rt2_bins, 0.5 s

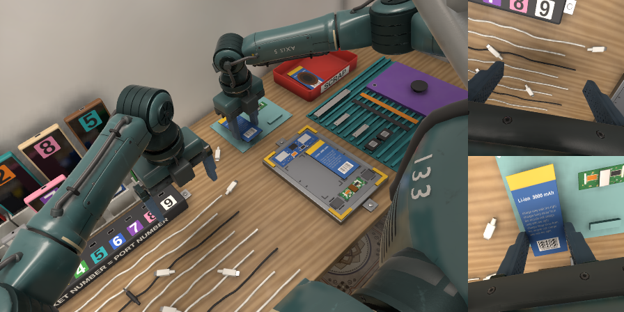R 580 -89 33, 0 0 -100, 5 -100 0, 49. L 459 144 128, 0 0 -100, 0 -100 0, 110. Base. Camera 64 247 655, 57 -32 -76, -63 -76 -16

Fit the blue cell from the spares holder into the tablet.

0 43 123 132 129 129 124 150 128 128 128 128 128 128 0 128 128 128
